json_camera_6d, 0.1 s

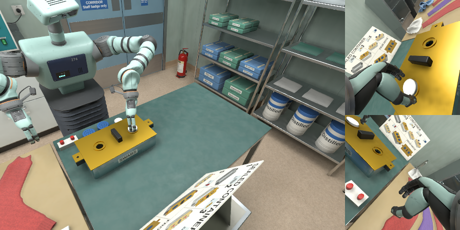R -524 79 689, -8 74 67, 65 55 -53, 34, tips 13 16 104, 18 63 105, 3 63 105. L -182 40 811, -6 76 65, -25 -64 73, 52, tips 13 -7 105, 18 -71 105, 4 -72 105. Base. Camera 1517, 6 -76 -65
{"right": {"position": [-0.524, 0.079, 0.689], "rotation": [0.755, -0.388, 0.528, 0.650, 0.547, -0.527], "gripper": 0.034, "thumb": [0.013, 0.016, 0.104], "index": [0.018, 0.063, 0.105], "middle": [0.003, 0.063, 0.105]}, "left": {"position": [-0.182, 0.040, 0.811], "rotation": [-0.966, 0.121, -0.227, -0.250, -0.639, 0.727], "gripper": 0.052, "thumb": [0.013, -0.007, 0.105], "index": [0.018, -0.071, 0.105], "middle": [0.004, -0.072, 0.105]}, "base": [0.000, 0.000, 0.000]}

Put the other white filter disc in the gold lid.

{"right": {"position": [-0.524, 0.079, 0.689], "rotation": [0.755, -0.389, 0.528, 0.650, 0.547, -0.527], "gripper": 0.034, "thumb": [0.013, 0.016, 0.104], "index": [0.018, 0.063, 0.105], "middle": [0.003, 0.062, 0.105]}, "left": {"position": [-0.191, 0.022, 0.813], "rotation": [-0.966, 0.115, -0.232, -0.251, -0.641, 0.726], "gripper": 0.052, "thumb": [0.013, -0.006, 0.105], "index": [0.018, -0.071, 0.105], "middle": [0.004, -0.072, 0.105]}, "base": [0.000, 0.000, 0.000]}
